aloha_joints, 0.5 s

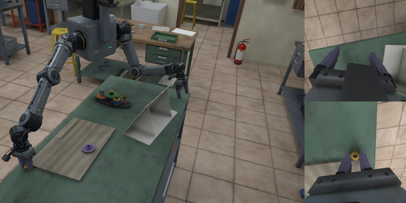R joints 74 58 -135 18 -53 49 -42, 369 -793 22, 0 0 -100, -92 -39 1, 26. L joints 24 0 11 92 -9 -96 -2, 608 311 76, 34 0 -94, 0 -100 0, 94. Torso joints 463. Base. Camera 1355 -1163 1031, -48 69 -54, 79 61 8
[0.410, -0.001, 0.196, 1.607, -0.161, -1.669, -0.034, 1.00, 1.296, 1.009, -2.362, 0.307, -0.921, 0.863, -0.732, 0.28, 0.463, 0.000, 0.000, 0.000]

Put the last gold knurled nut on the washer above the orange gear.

[0.405, 0.000, 0.197, 1.600, -0.161, -1.656, -0.034, 1.00, 1.664, 1.243, -2.119, 0.686, -1.292, 0.369, -1.078, 0.00, 0.468, 0.000, 0.000, 0.000]
